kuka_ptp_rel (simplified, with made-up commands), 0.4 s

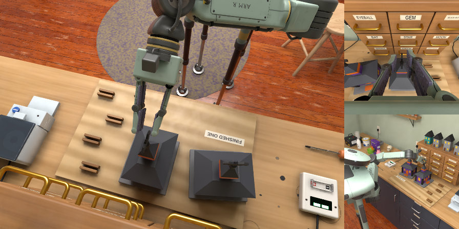R joints -70 110 63 112 110 80 -63, 801 109 280, 79 21 -58, 26 -97 0, 24. Torso joints 613. Base. Camera 920 242 713, -35 -21 -91, -51 86 -1

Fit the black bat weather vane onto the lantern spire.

PTP_REL {A1 -6.81, A2 0.09, A3 -8.11, A4 10.24, A5 -5.30, A6 4.66, A7 -3.63}
GRIP(75.9)
